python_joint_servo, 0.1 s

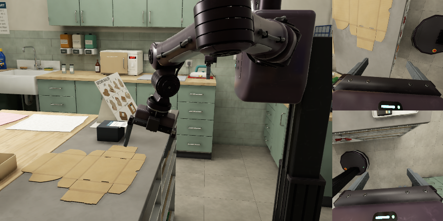R joints 13 128 -55 85 -55 40 75, 227 -695 289, 0 0 -100, 0 -100 0, 110. L joints 107 64 -117 132 -66 -15 69, 405 212 190, 27 -7 -96, -96 -9 -27, 110. Torso joints 858. Base. Camera 241 996 517, 13 -96 -26, -99 -14 2
right.servo_j([0.233, 2.238, -0.953, 1.491, -0.960, 0.695, 1.309])
right.gripper.move(0.110)
left.servo_j([1.870, 1.120, -2.048, 2.302, -1.147, -0.263, 1.204])
left.gripper.move(0.110)
torso.move(0.858)
base.move(0.000, 0.000, 0.000)

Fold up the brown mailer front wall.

right.servo_j([0.234, 2.229, -0.958, 1.492, -0.955, 0.685, 1.313])
left.servo_j([1.892, 1.090, -2.095, 2.303, -1.141, -0.301, 1.157])
torso.move(0.864)
